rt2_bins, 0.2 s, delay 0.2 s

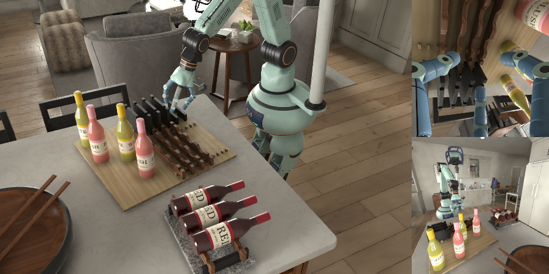R 523 113 195, 38 1 -92, 92 -5 38, 61, tips 0 -39 147, 33 19 146, -34 19 147. Base. Camera 926 1261 954, -33 -73 -60, -90 43 -2

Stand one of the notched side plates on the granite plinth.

0 130 91 122 126 141 140 145 128 128 128 128 128 128 128 128 128 128 128 128
